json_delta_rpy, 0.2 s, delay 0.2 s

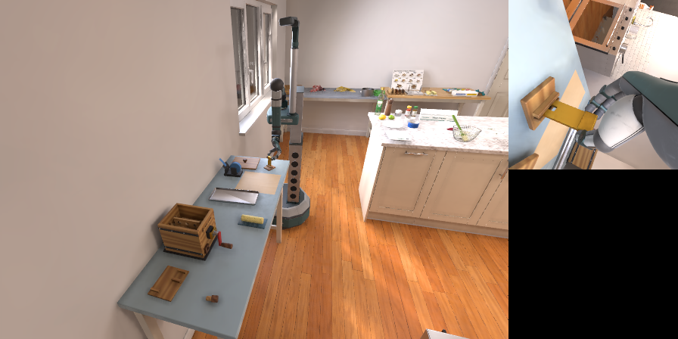R 71 515 87, 55 68 -48, -78 62 -1, 29, tips 15 24 124, 22 68 125, 4 69 125. Base. Camera -144 2059 908, 19 -84 -51, -98 -19 -4

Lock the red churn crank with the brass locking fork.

{"arm": {"position": {"x": 0.8, "y": 14.0, "z": 24.1}, "grip": 0.15}}
